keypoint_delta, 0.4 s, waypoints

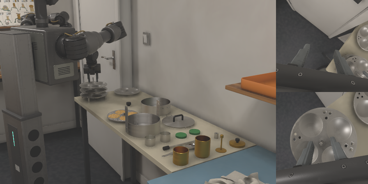R -312 523 2116, -3 92 40, 99 -1 12, 42. L -449 378 2329, 25 91 34, 81 0 -58, 60. Base. Camera 1455, 0 28 96, 100 1 0

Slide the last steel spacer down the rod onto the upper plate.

R540446444512500509513500492 L500500499500499501500499501 B500500500
